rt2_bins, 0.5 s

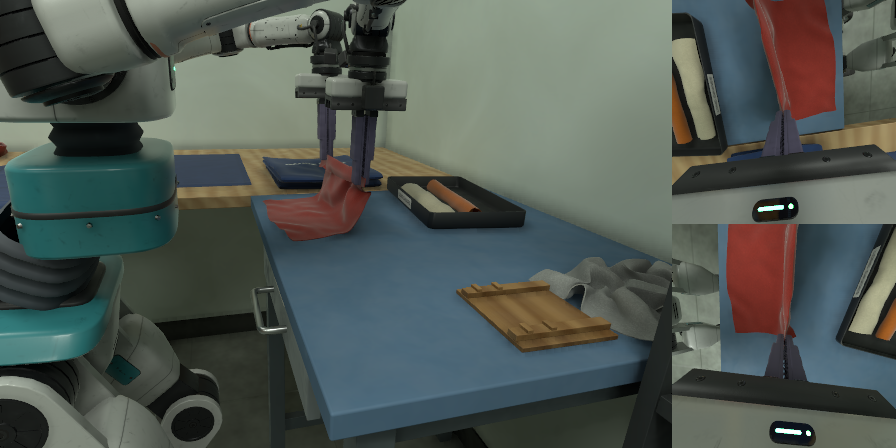R 446 2 925, 0 5 -100, 100 -5 0, 3. L 446 211 932, 0 -5 -100, -100 7 0, 2. Base. Camera 163 -715 1087, 30 90 -31, 95 -31 3

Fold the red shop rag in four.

0 120 128 121 128 128 128 244 120 128 120 128 128 128 251 128 128 128
